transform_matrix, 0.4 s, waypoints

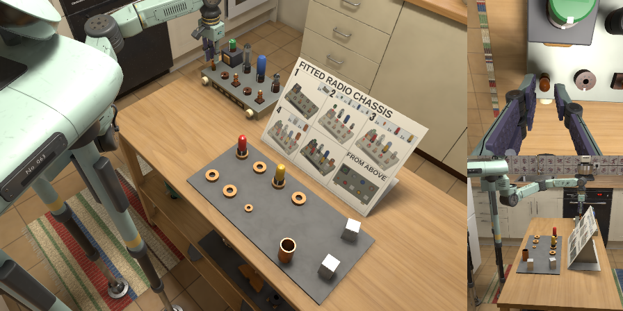R 822 -29 107, 0 0 -100, -33 -94 0, 24. Base. Camera -177 -581 908, 57 27 -77, 42 -91 0
matrix: 0.942 -0.334 -0.002 0.822 -0.334 -0.942 -0.002 -0.029 -0.001 0.003 -1.000 0.107; gripper: 0.024
base: 0.000 0.000 0.000

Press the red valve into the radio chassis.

matrix: 0.975 -0.222 0.001 0.774 -0.222 -0.975 -0.002 -0.068 0.001 0.002 -1.000 0.137; gripper: 0.039
